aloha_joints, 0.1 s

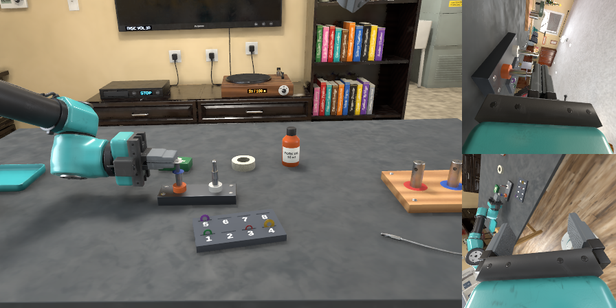R joints -8 -10 141 -49 13 -106, 446 -276 1145, 65 19 -74, -30 -83 -47, 94. L joints 10 70 50 78 70 147, 835 144 882, 35 -93 -1, 0 -1 100, 0. Camera 295 -247 1155, 83 40 -38, 42 -91 -3
[0.174, 1.214, 0.864, 1.365, 1.230, 2.572, 0.00, -0.146, -0.173, 2.469, -0.860, 0.225, -1.846, 1.00]

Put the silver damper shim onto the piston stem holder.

[0.175, 1.219, 0.862, 1.365, 1.231, 2.571, 0.00, -0.146, -0.172, 2.469, -0.860, 0.225, -1.846, 1.00]
